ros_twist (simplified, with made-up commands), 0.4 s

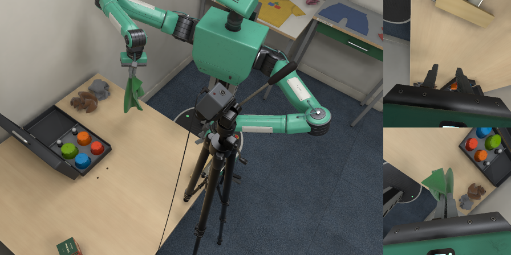R 461 -326 410, 9 -10 -99, 66 -74 14, 3. L 490 67 198, 10 -50 -86, 99 8 7, 40. Base. Camera 1292 260 1418, -56 -17 -81, -43 90 11

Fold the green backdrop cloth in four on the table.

right_twist: {linear: {x: -0.047, y: 0.143, z: 0.002}, angular: {x: 0.04, y: 0.05, z: -0.40}}
right_gripper: {position: 0.005}
left_twist: {linear: {x: 0.005, y: 0.014, z: 0.011}, angular: {x: -0.15, y: 0.04, z: 0.05}}
left_gripper: {position: 0.044}
cmd_vel: {linear: {x: 0.000, y: 0.000}, angular: {z: 0.000}}
